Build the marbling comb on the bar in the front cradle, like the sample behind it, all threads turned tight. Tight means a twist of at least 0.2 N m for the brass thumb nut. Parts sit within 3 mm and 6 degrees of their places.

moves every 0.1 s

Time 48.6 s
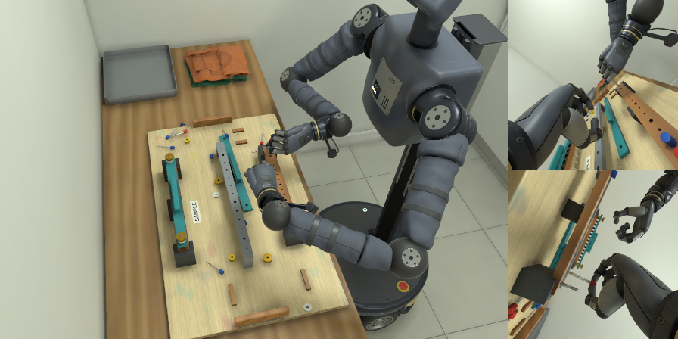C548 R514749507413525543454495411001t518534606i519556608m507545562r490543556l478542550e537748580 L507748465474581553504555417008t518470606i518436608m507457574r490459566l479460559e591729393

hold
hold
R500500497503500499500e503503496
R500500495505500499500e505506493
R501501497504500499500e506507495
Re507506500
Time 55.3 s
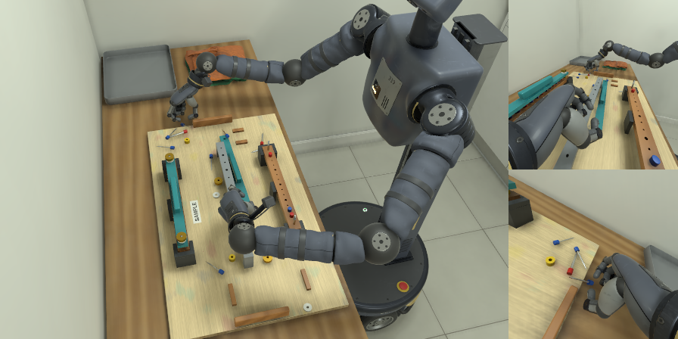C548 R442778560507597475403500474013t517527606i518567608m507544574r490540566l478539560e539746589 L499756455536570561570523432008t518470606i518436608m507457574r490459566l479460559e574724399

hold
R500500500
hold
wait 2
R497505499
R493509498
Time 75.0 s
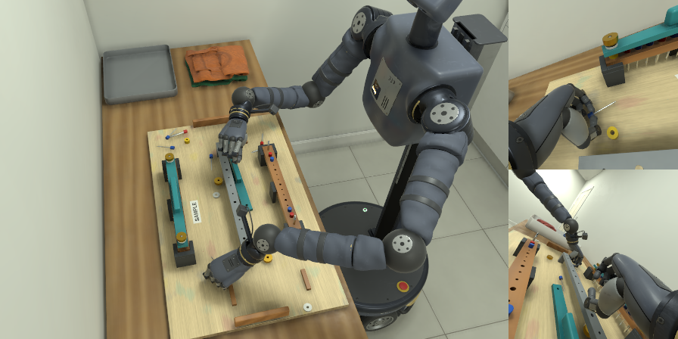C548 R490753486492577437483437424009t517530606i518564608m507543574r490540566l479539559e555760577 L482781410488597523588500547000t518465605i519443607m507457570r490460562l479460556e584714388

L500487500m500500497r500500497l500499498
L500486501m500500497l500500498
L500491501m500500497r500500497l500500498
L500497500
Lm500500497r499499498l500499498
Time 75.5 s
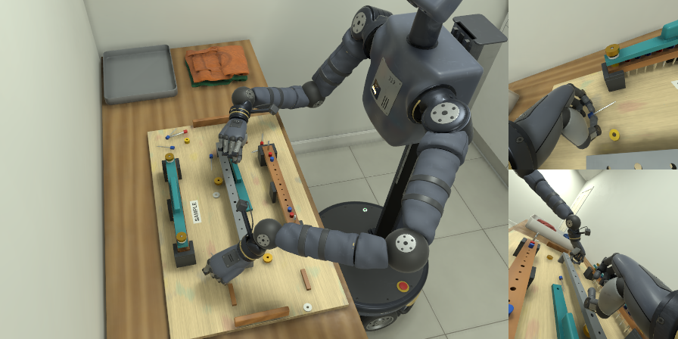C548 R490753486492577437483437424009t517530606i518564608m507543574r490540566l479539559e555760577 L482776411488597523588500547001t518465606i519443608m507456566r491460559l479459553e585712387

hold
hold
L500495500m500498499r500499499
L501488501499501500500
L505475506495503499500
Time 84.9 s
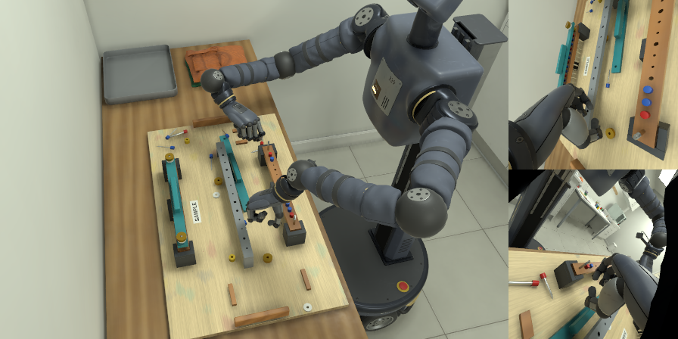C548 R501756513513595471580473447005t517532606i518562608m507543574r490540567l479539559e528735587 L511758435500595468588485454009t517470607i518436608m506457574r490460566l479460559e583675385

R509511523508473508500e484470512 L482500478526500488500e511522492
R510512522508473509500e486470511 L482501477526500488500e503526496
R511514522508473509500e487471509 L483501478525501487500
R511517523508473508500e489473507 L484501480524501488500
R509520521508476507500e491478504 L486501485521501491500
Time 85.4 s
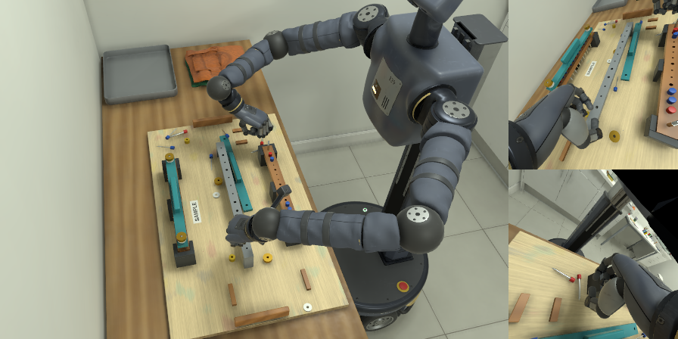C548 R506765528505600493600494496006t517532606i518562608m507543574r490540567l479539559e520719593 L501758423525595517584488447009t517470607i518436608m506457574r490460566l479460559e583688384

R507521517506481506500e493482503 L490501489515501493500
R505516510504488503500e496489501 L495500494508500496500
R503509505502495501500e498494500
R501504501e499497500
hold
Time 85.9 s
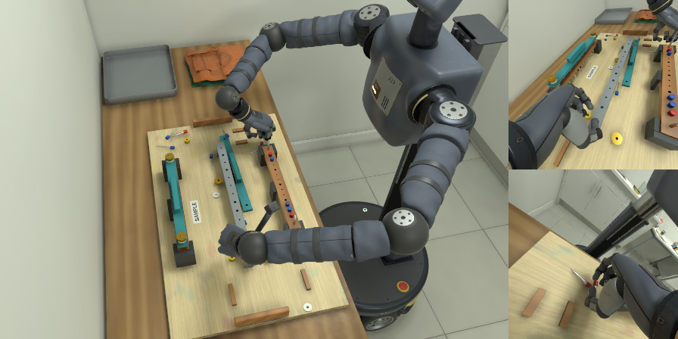C548 R508772533500600500599500516006t517532606i518562608m507543574r490540567l479539559e518714594 L499758421531590531583491445009t517470607i518436608m506457574r490460566l479460559e579692386

R500500500500500500500
hold
hold
R503508503500497500500
R506515507500495500500
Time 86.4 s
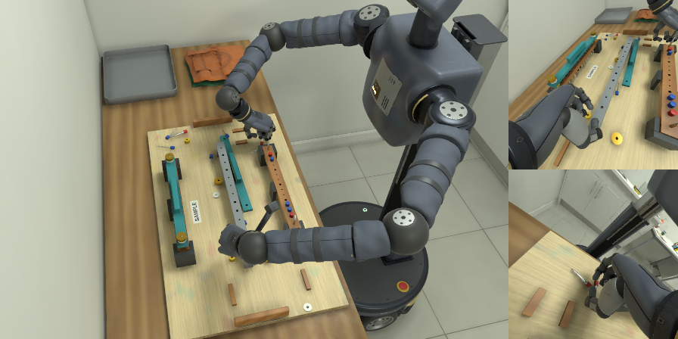C548 R509773533500600500598500517006t517532606i518562608m507543574r490540567l479539559e518714594 L499758421531590531583490446009t517470607i518436608m506457574r490460566l479460559e579692386

R507517508500496500500
R505515506500498501500
R503512503
R501509501500499500500
R500505500
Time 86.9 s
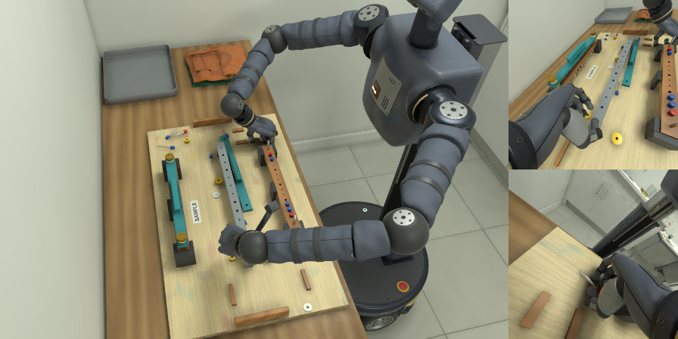C548 R511780536500600500598500522006t517532606i518562608m507543574r490540567l479539559e520717595 L499758421531590531583490446009t517470607i518436608m506457574r490460566l479460559e579692386

hold
hold
Rt500505500i500496500
hold
Ri500495500
Ri500495500
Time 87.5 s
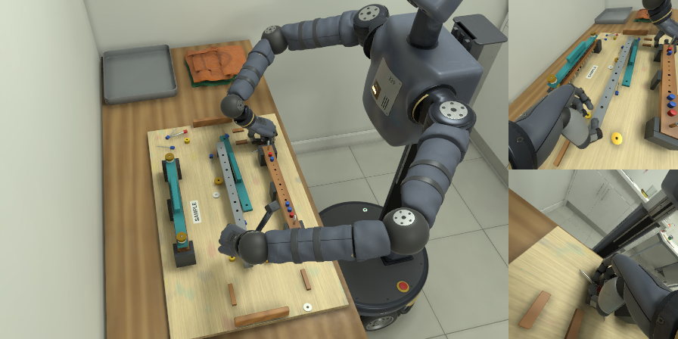C548 R511781536500600500598500522000t517536606i518559608m507543574r490540567l479539559e520717595 L499758421530590531583490446009t517470607i518436608m506457574r490460566l479460559e579692386

Rt500501500i501495500
Rt500497500i501495500
Rt500496500i501495500
Rt500499499i500499499r500500499
Rt500504498i500498498m500500499r500500498l500501499
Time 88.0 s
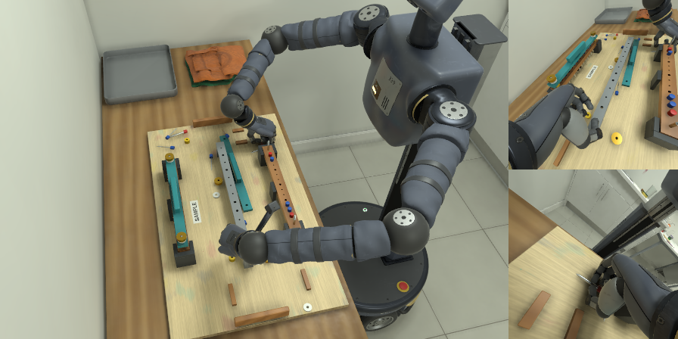C548 R511781536500600500598500522000t517534606i519554608m507543574r490540566l479539559e520717595 L499758421530590531583490446009t517470607i518436608m506457574r490460566l479460559e579692386

Rt501507497i501496497m500500497r500500497l500500497
R500498500t501507498r500500497l501500497
R500493500m500500497r500500497l501500497
R500489500i500496498m500500497r500500497l501501497
R500486500i500495498m500500497r500500497
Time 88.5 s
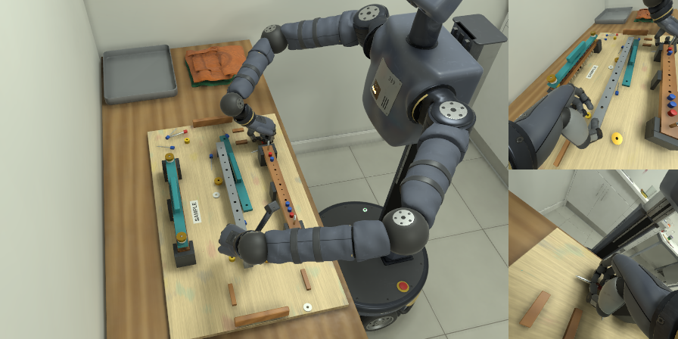C548 R511778536500600500598500522000t518538605i520553607m507543570r490540562l479539555e520716595 L499758421531590531583490446009t517470607i518436608m506457574r490460566l479460559e579692386

R500488500m500500497r500500497l500500498
Rm500500497r500500497l500500498
hold
Rt500505498i501494497m500500497r500501498l500501498
hold
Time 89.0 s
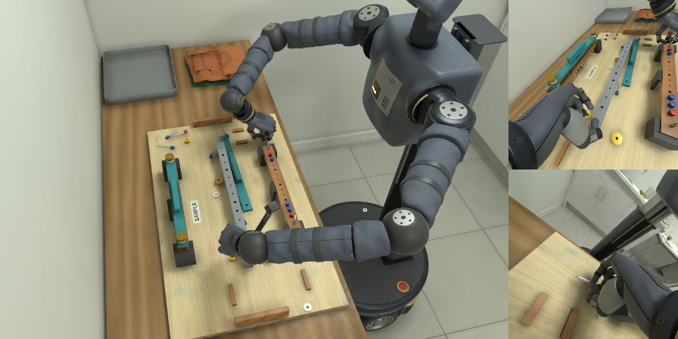C548 R511775536500600500598500522000t518538606i519553607m507543566r490540558l479540553e520715596 L499758421531590531583490446009t517470607i518436608m506457574r490460566l479460559e579692386

hold
R500495501499501500500m500501498r499501499l500501499
R499489502498502502500
R493480506492508506500
R486475510486514511500t501506498m500501500r500501499
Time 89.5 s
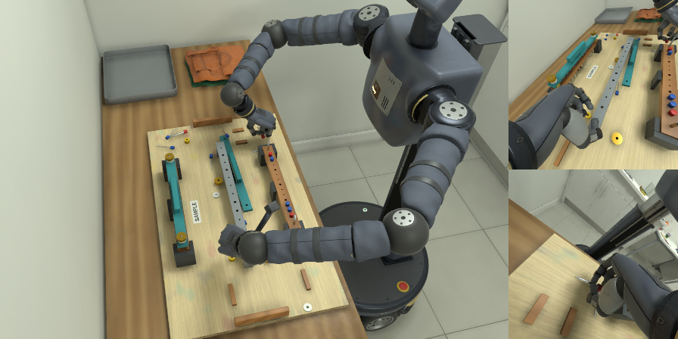C548 R509771537496600495598505517000t517538606i519553607m507544563r490541557l478541551e521713601 L499758420531590531583490446009t517470607i518436608m506457574r490460566l479460559e579692386

R483476510482517513500
R483481506481518513500e522488540
R483485499482518513500
R484487493482518514500
R487488488481517514500
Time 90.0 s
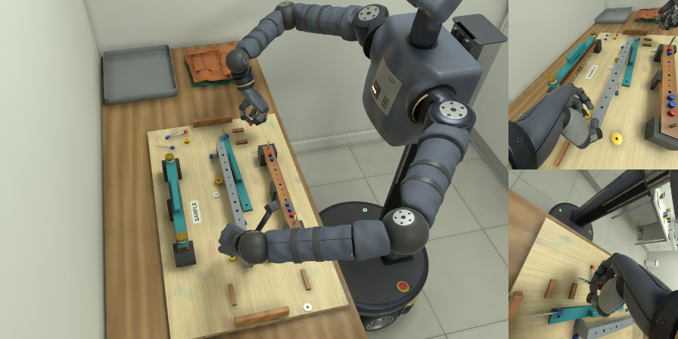C548 R499760537466589469593528478000t517538606i519553608m507545563r490542556l478541551e532708620 L499758421531590531583490446009t517470607i518436608m506457574r490460566l479460559e579692386

R489489484481517514500
R492491478482518514500
R495492473482518514500
R499492469481518514500
R501492466481517514500
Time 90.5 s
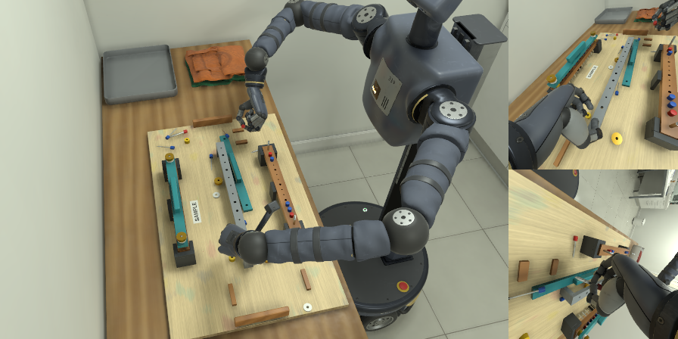C548 R494755526437566460574536443000t517538606i519553608m507545563r490542556l478541551e540711627 L499758421531590531583490446009t517470607i518436608m506457574r490460566l479460559e579692386

R503492464482516513500
R503493462483515513500e505539483
R504494460484515512500e509555473
R505495458484516512500
R510496457483516513500
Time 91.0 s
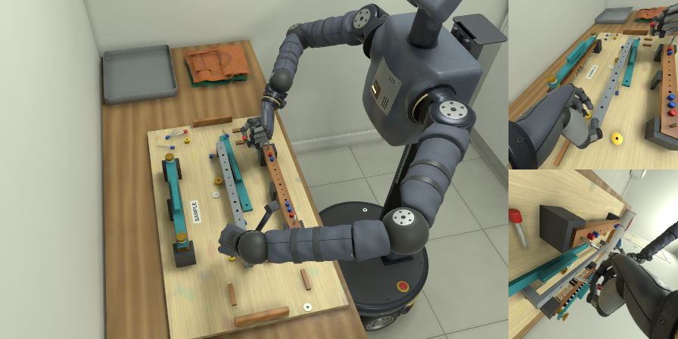C548 R495749504412534467542525413000t517538606i519553608m507545563r490542556l478541551e544733616 L499758421531590531583490446009t517470607i518436608m506457574r490460566l479460559e579692386

R521497458483517513500
R531499463483517513500
R541501476484516512500
R546505489486515511500
R538509498489512508500
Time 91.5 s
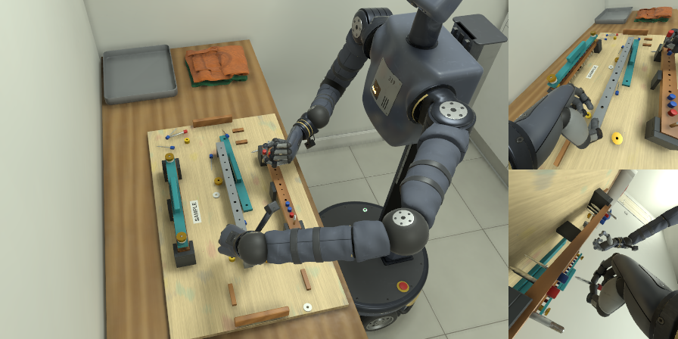C548 R511748490401507488512503401000t517538606i519553608m507545563r490542556l478541551e581765591 L499758421531590531583490446009t517470607i518436608m506457574r490460566l479460559e579692386

R525513503494507505500
R512512502497503503500
R503509501
R500505500
hold
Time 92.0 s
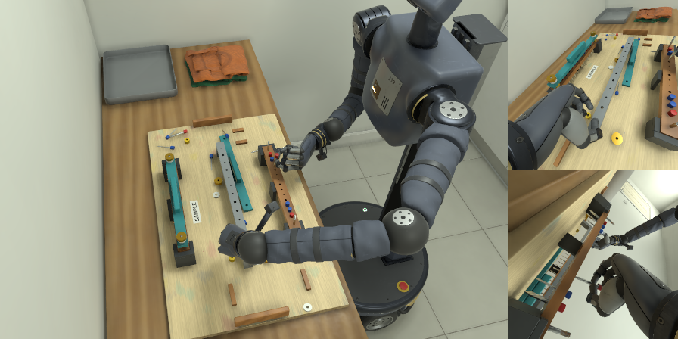C548 R518753491400501494506497400000t517538606i519553608m507545563r490542556l478541551e601767586 L499758421531590531583490446009t517470607i518436608m506457574r490460566l479460559e579692386

hold
hold
hold
R499499499500500496500
R499498498500500492500
R499498498499500490500
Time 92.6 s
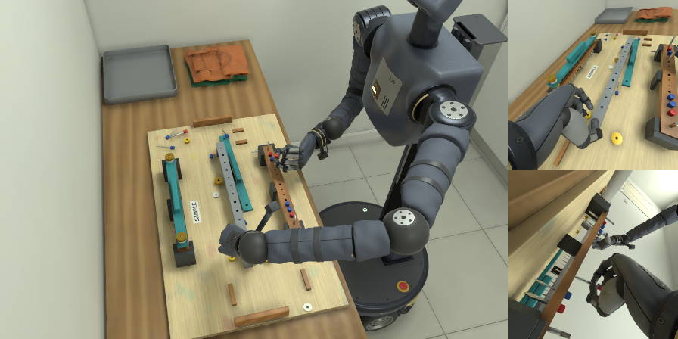C548 R518753491400507494505497400000t517538606i519553608m507545563r490542556l478541551e598767587 L499758421530590531583490446009t517470607i518436608m506457574r490460566l479460559e579692386

R500498498499500490500
R500499499500500493500
hold
hold
hold
hold
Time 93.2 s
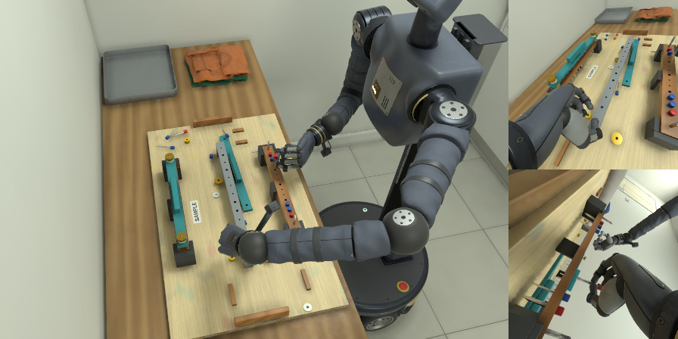C548 R518753490402517494505496400000t517538606i519553608m507545563r490542556l478541551e594767586 L499758421531590531583490446009t517470607i518436608m506457574r490460566l479460559e579692386

R500500500497500503500
R501500500496500505500
R502501500497500504500
R501502500
R500503500
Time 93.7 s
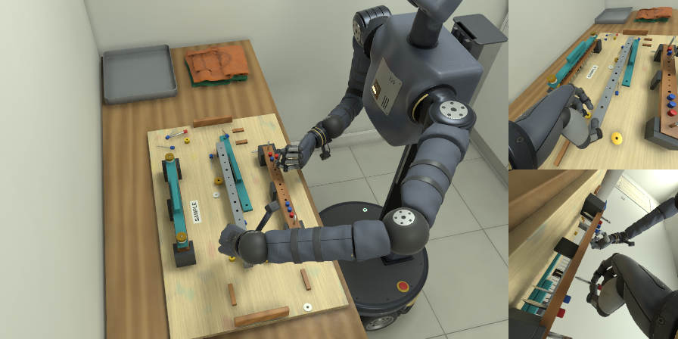C548 R518753490401512494505492400000t517538606i519553608m507545563r490542556l478541551e598767586 L499758421530590531583490446009t517470607i518436608m506457574r490460566l479460559e579692386

R499504500
R500503500
R500503500
hold
hold
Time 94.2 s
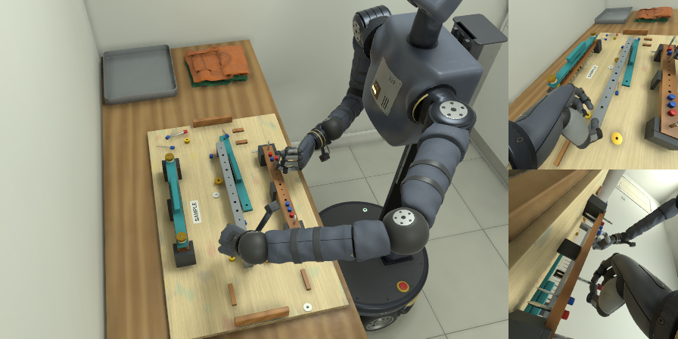C548 R518754490401512494505492400000t517538606i519553608m507545563r490542556l478541551e599767586 L499758421531590531583490446009t517470607i518436608m506457574r490460566l479460559e579692386

hold
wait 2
R501504500
R501509500
R500511500
R500509500t502505498r500501500
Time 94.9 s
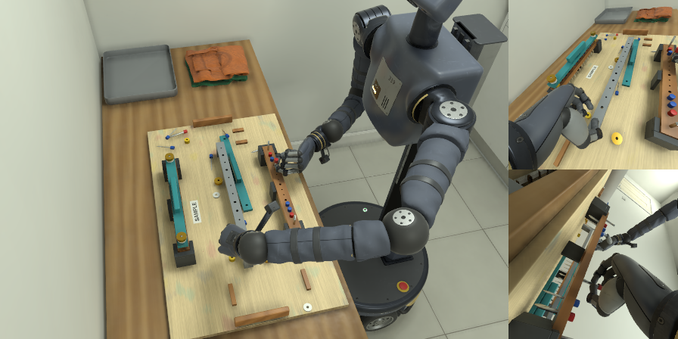C548 R518758490401512494505492400000t517538606i519553608m507545563r490542556l478541551e601767585 L499758421531590531583490446009t517470607i518436608m506457574r490460566l479460559e579692386

R500507500
R500506500
R500503500
hold
hold
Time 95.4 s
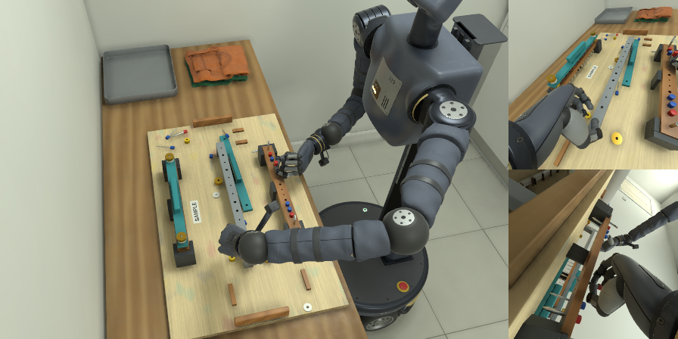C548 R518760490401512494505492400000t518538606i519553608m507545563r490543556l478541551e603767585 L499758421531590531583490446009t517470607i518436608m506457574r490460566l479460559e579692386

Rt501503499i501497498
Rt499500500i500499500
Rt500498500i500502500
Rt500497500i499503500
Rt501496499i500504499
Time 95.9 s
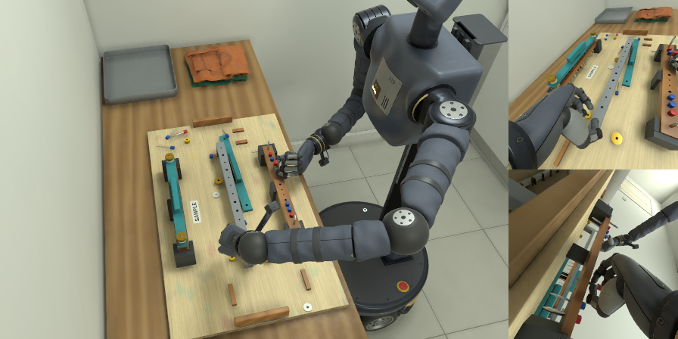C548 R518760490401512494505492400000t517536607i519554608m507545563r490543556l478541551e603767585 L499758421531590531583490446009t517470607i518436608m506457574r490460566l479460559e579692386

Rt500493501i499509500m500499503r500499502l500499501
Rt500495501m500499506r500498504l500498505
Rt500497500r500499503l500499504
Rm499500506r500499506l500499503
Rm499500505l501499504
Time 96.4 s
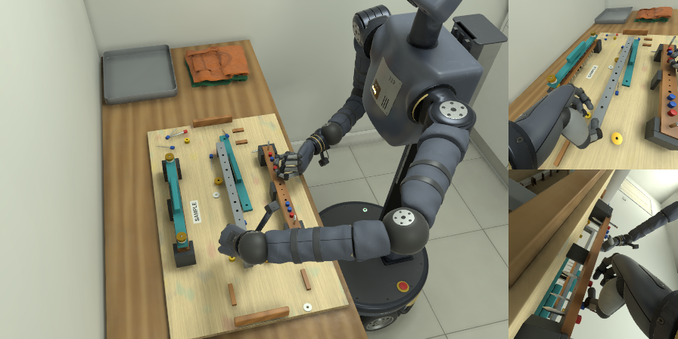C548 R518760490401512494505492400009t517530606i518563608m507544569r490541560l478540555e603767585 L499758421531590531583490446009t517470607i518436608m506457574r490460566l479460559e579692386

Rm500499505r500499505l501499504
Rm500500502r500500502l501500504
Rm500500502r500500502l500500502
hold
hold
R500495500t500497500i500503500 L505500501500498504500
